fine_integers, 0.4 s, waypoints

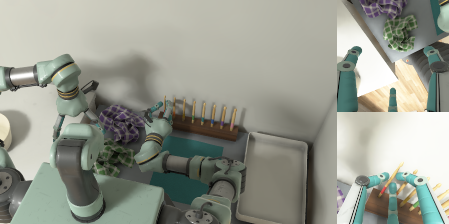R 633 -6 110, 100 1 0, 1 -100 0, 18, tips 0 -18 146, 14 8 146, -15 9 146. L 397 219 215, 0 0 -100, 0 -100 0, 142, tips 0 82 147, 71 -41 147, -71 -41 147. Camera -302 -239 1205, 63 15 -76, 24 -97 0
63318,-579,10974,-22179,-114,-22178,1841,0,-1762,14561,1406,816,14551,-1524,907,14550,39680,21861,21548,31396,9,-32,14210,0,8201,14657,7110,-4105,14652,-7109,-4105,14653

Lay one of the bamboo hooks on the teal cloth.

63312,-578,10965,-22181,-114,-22177,0,0,-1094,14662,1036,632,14641,-1070,580,14650,39681,21868,21544,31401,15,-34,14210,0,8202,14656,7110,-4105,14652,-7110,-4105,14652
